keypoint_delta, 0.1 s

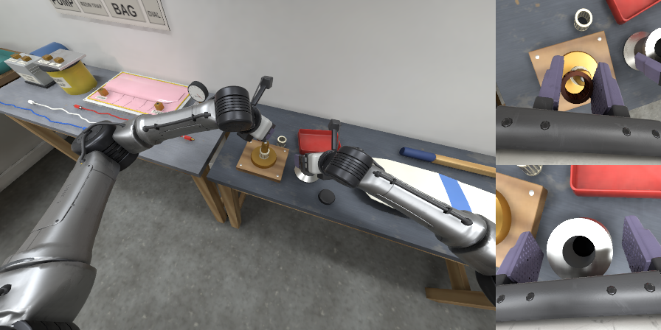R 210 456 314, -7 76 65, 99 0 12, 92. L 47 375 366, 44 78 45, 72 0 -70, 33. Base. Head 21 57. Camera 530, 0 84 54, 100 0 0

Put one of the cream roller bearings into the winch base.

R489472516539503503468503492 L462491512467501530512501482 B500500500 E499500
